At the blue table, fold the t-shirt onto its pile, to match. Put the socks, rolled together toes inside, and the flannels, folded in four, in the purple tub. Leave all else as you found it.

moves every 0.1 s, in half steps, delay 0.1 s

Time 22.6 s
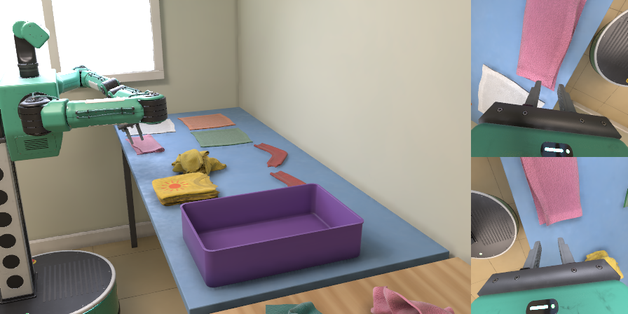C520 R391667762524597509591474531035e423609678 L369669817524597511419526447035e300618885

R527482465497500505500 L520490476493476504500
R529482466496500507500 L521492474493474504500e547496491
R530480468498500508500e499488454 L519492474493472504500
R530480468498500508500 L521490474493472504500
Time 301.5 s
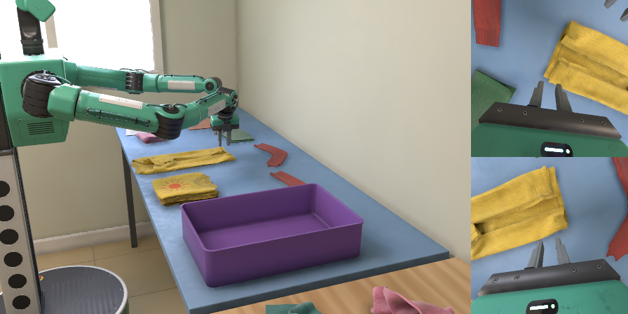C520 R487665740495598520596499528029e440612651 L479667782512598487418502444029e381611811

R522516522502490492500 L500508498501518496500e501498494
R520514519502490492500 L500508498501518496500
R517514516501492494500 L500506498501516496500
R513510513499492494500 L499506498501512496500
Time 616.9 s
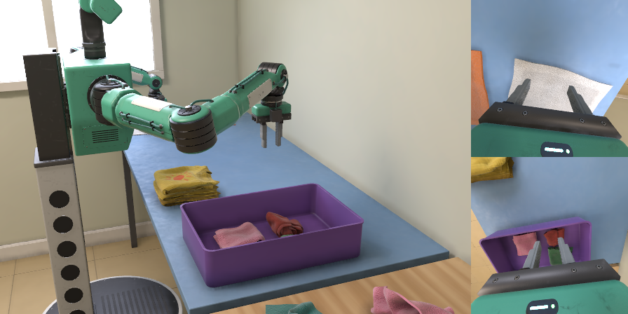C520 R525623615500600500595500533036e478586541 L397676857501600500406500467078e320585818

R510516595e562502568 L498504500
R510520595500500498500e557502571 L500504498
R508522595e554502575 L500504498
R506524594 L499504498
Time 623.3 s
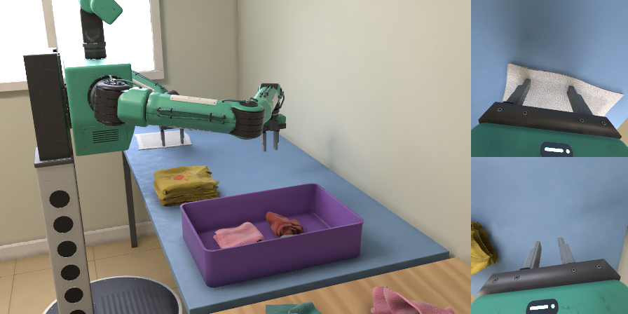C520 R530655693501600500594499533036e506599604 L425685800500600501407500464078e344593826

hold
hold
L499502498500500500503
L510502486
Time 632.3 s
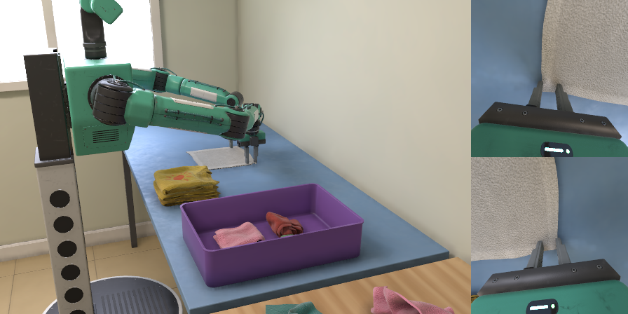C520 R513684738500600500594500533023e495615649 L496685790501600500406500467021e408610816

R491506494500500500493 L491506496500500502495
R489504493 L491504496
R491506494500500500494 L491504496500500500493
R491504494 L490506498
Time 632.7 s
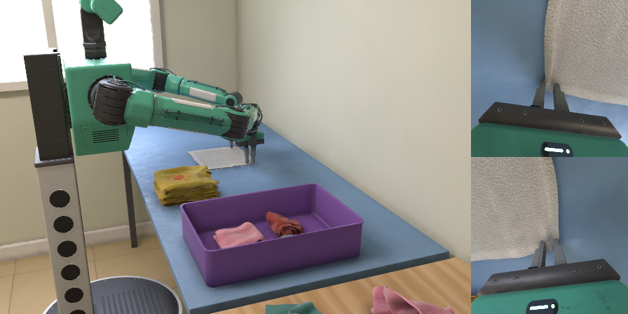C520 R512684738500600501594499533011e495615648 L495685789501600499405500467010e407610816

R491504494498500501497 L488506497500500500497
R491506494 L488504497
R493504494500500500500 L490504498501500502500
hold
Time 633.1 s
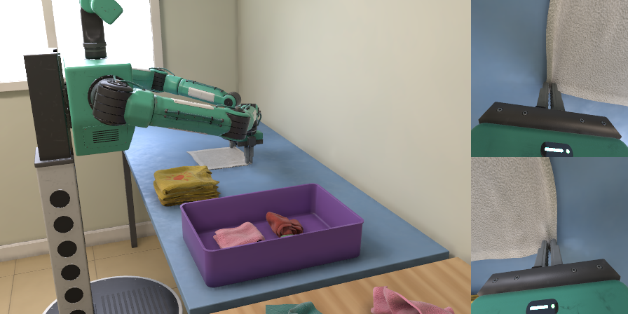C520 R511684738500600500594500533006e495615647 L494685789501600499405501467006e406610817

L496506499
hold
hold
R499506498
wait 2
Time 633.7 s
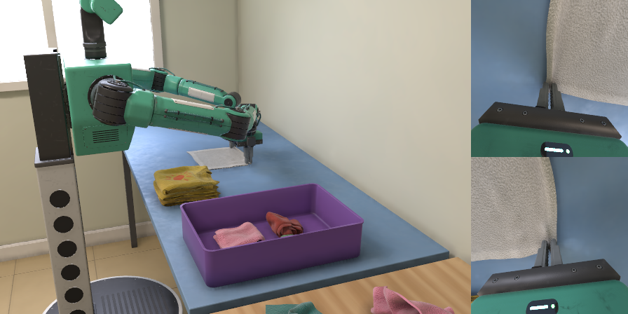C520 R511684738500600500594500533006e495615647 L494685789501600500405500467006e406610817

hold
R497504495
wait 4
R499506498
L496504501
R499504496
L496506499
hold
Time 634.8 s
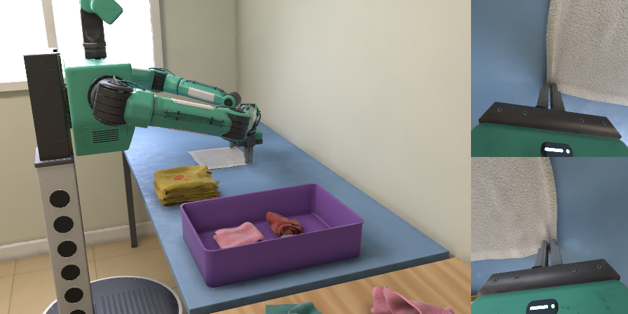C520 R511684738500600500594500533006e495615647 L494685789501600500405500467006e406610817

hold
hold
hold
hold
R499506498
hold
hold
R499504496
hold
hold
hold
hold
R499506498
hold
hold
R499504496
hold
hold
hold
R499506498
hold
hold
R499504496
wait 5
R499506498
hold
R499504496
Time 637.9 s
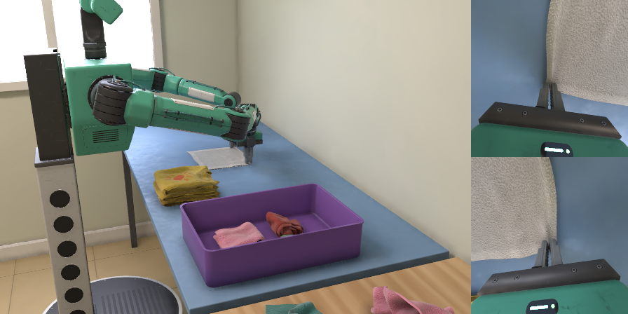C520 R511684738500600500594500533006e495615647 L494685789501600500405500467006e406610817

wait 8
R497494497 L494494501500500500500
R495482495501500496500 L492482500502500499500
R491468494501500494495 L488470497503500495500
R487460493502500492500 L487458495504498493500
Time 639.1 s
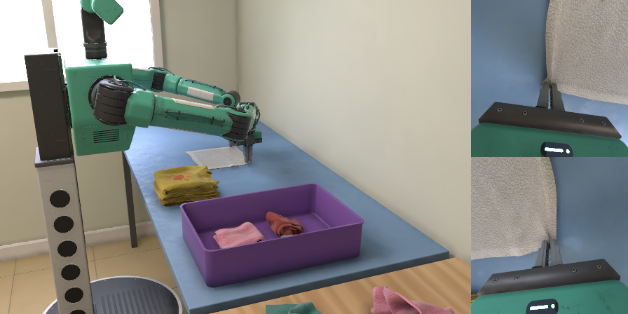C520 R510681737502600501594498533004e497614645 L492682789502600500405502467005e403609818

R483458492502500492500 L483456494504498493500
R481458491502500492500 L481458493504500493500
R478462491503500488500 L477460492504500491495
R474466490503500486500 L474464490505500489500
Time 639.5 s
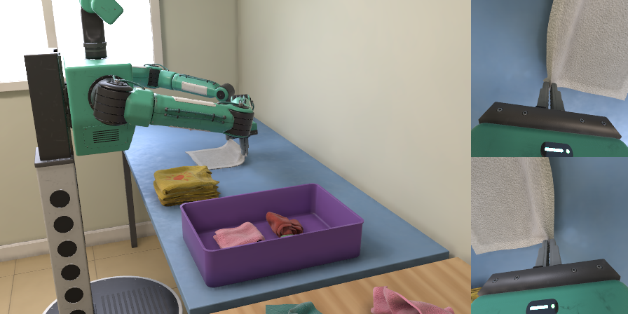C520 R506673736509600503594490533004e499610642 L488673788509600503406509467004e397605821

R472466489505500489500 L470466489505500489500
R472470489505500489500 L468470488505500489500
R472478487502500490500e506484493 L472476489504500491500
R476484488502500492500 L476484490502500492500
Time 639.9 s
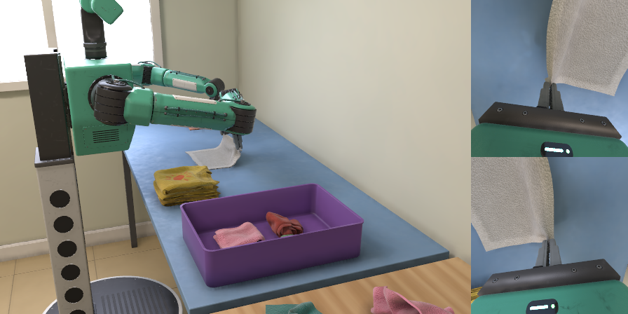C520 R500666734518598506593482532004e501606639 L482667786517598506407518467003e390603824

R487490493 L487490495
L495496497
L499498498502500500500
hold
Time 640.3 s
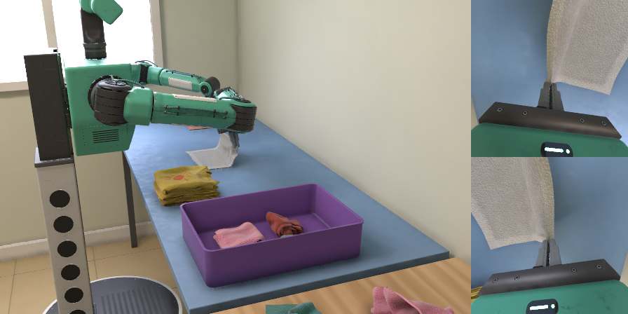C520 R498665733519598506593480532004e501606639 L481666785519598506408520467003e388603825

hold
R491494496501500494500 L491494496501500496500
R483490494502500492500 L483490494504502493500
R479490493504500491500 L475488492504502491500
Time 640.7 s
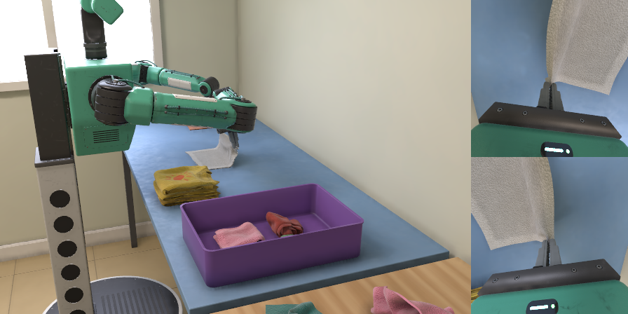C520 R497665733522597507592477532004e501605639 L479665785521597508408523468003e385602825

R477490492505500489500 L474490490505500489500e471490508
R473492492503500486500 L472492489505500487500
R471496491503500486500 L468492488505500487500
R468498488505500487500 L464498487503500486500
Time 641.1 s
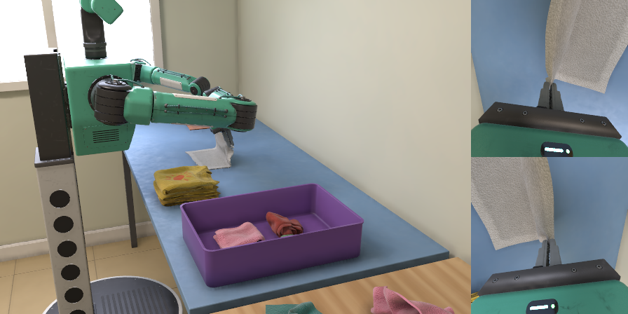C520 R491663732530595510589468531004e501604638 L473663783530595511410532469003e378600827

R464502485505500487500 L462504487505500487500
R461510484505500487500 L461510484505502487500
R461516484503500486500 L461516484505500487500
R461522484503500486500 L462522487505500487500
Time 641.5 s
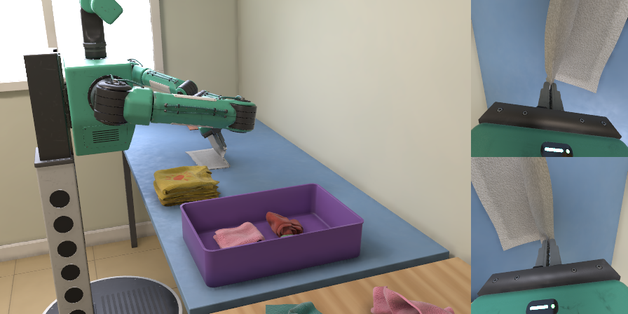C520 R483665729539591513586458530004e501606639 L464666780540591514414542470003e369601827

R461526484505500487500 L462524487505500489500
R464526485505500489500 L464524485505500489500
R470524487503502488500 L470524487505500489500
R474526490502502490500e492512517 L474526490504500491500
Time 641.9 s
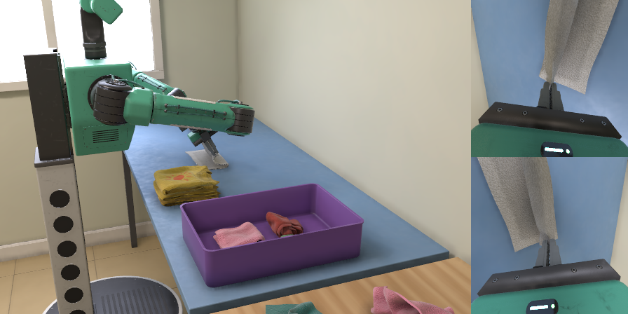C520 R475671726547587516582450528004e499610641 L457671777547587516418550472003e362602827

R476528490502500490500 L475526492502500490500
R480526491502500490500 L479526493502500490500
R483524492504500493500 L481524491504500493500
R485522492504500493500 L485522492503500495500
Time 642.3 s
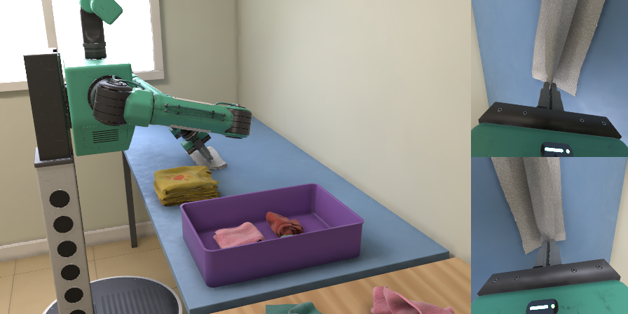C520 R471677725553583518579444527004e497613644 L452677776552583518421556473003e358604827

R487520493 L489518493503500495500
R493510496501500496500 L493510496
hold
hold
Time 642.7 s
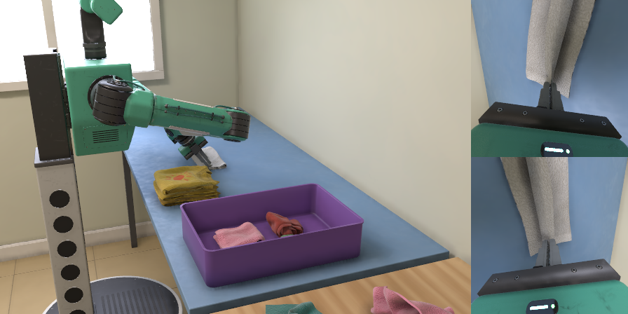C520 R469680725555581519577442526004e496615645 L451680775554582519423558473003e358606826

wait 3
R501498496 L497498497
R503498497 L493498496
L491498496
R502498499 L493498496
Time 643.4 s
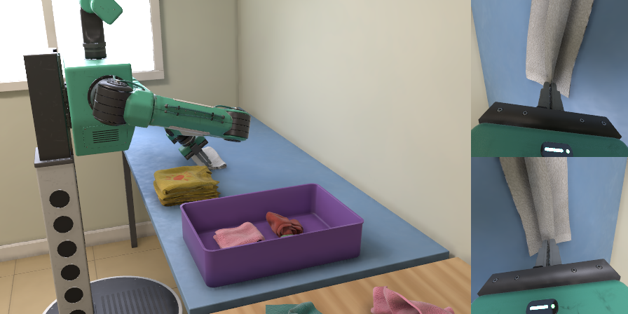C520 R470680724555582519577442526004e496615645 L450680775554582519423558473003e357606826

L495498497
hold
hold
hold
R499496498500500500514 L499496498500500500515
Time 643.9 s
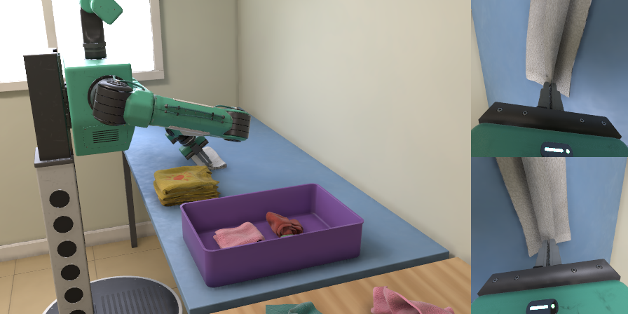C520 R470680725555582519577442526004e496615645 L449680775554582519423557473003e357606826

R499496498500500500532 L499494498500500500532
R500494498 L499494498
R500494498 L500494498
R499492498 L500492498
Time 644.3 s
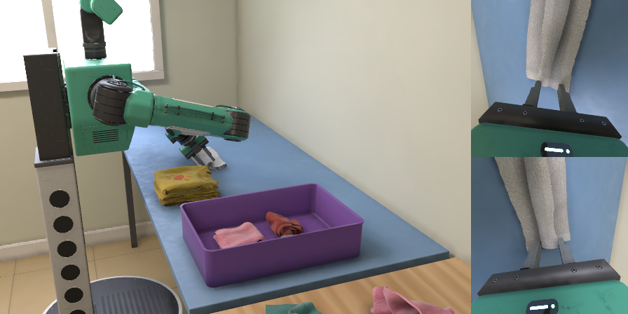C520 R470679725555582518577442527036e497615644 L449679775554582519423557473035e357605826

R497492497 L497492497
R489494495499500506500 L489494495499500506500
R480492491495500513500 L480494491495500511500
R474490490494500515500 L476488488494500515500
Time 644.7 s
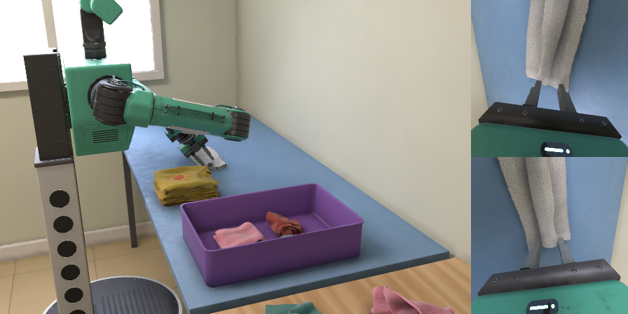C520 R468678724551584517580446528036e497615644 L447678774551584517420554472035e356604827

R474486490494500515500 L474484490496500516500
R476480488494500515500 L474480490496500516500
R476474488496500516500 L474474488494500515500
R474470488496500516500 L476468488494500515500
